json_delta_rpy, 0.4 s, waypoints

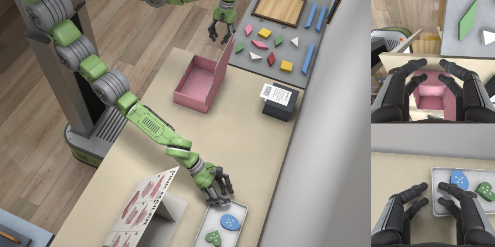R 786 -381 29, 76 -11 -64, -3 -99 14, 20, tips 19 -18 146, 18 18 146, -18 18 146, -18 -18 146. L 523 260 111, 0 -21 -98, 100 2 0, 24, tips 18 20 146, 18 -20 147, -18 -20 147, -18 19 147. Base. Camera 801 -836 1179, -19 50 -85, 92 39 2

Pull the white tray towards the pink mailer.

{"right": {"position": {"x": 0.0, "y": -0.2, "z": -0.7}, "rotation": {"roll": -0.1, "pitch": 0.0, "yaw": 0.0}, "grip": 0.06, "thumb": {"thumb_x": 0.0, "thumb_y": 7.1, "thumb_z": 0.0}, "index": {"index_x": 0.0, "index_y": -6.3, "index_z": 0.0}, "middle": {"middle_x": 0.0, "middle_y": -6.4, "middle_z": 0.0}, "ring": {"ring_x": 0.0, "ring_y": 6.4, "ring_z": 0.0}}, "left": {"position": {"x": 0.0, "y": -0.2, "z": 0.0}, "thumb": {"thumb_x": 0.0, "thumb_y": 0.3, "thumb_z": 0.3}, "index": {"index_x": 0.0, "index_y": -0.3, "index_z": 0.1}, "middle": {"middle_x": 0.0, "middle_y": -0.5, "middle_z": 0.0}, "ring": {"ring_x": 0.0, "ring_y": 0.3, "ring_z": 0.1}}, "base": {"forward": -0.1, "left": 0.0, "turn_left": 0.0}}
